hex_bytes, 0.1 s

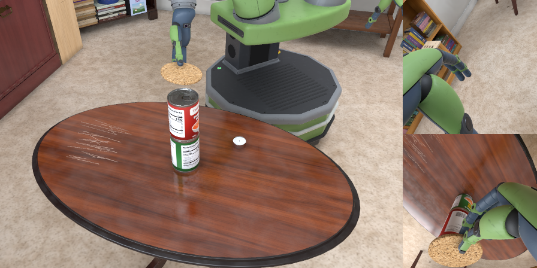R -54 467 831, 6 31 -95, -2 95 31, 4, tips 14 29 147, 24 47 144, 6 50 144. L 553 496 1062, 0 100 0, -49 0 87, 118, tips 15 27 141, 23 -110 144, 6 -110 144. Camera 1197, 0 64 77, 100 0 0

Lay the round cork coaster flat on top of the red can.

7F97FC85B80F82D7F2FFF800800800800800800800800800800800800800800800000800800800800800800800800800
